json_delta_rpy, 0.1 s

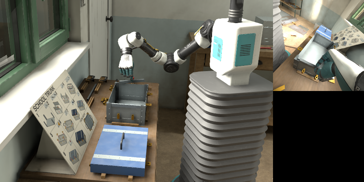R 441 -263 154, -17 10 -98, 36 93 3, 0, tips 15 38 124, 17 55 125, 7 45 63, -10 39 58, -21 39 53. Base. Camera 881 1324 765, -26 -89 -38, -96 27 4

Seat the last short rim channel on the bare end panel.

{"arm": {"position": {"x": 0.0, "y": 0.4, "z": -2.4}}}
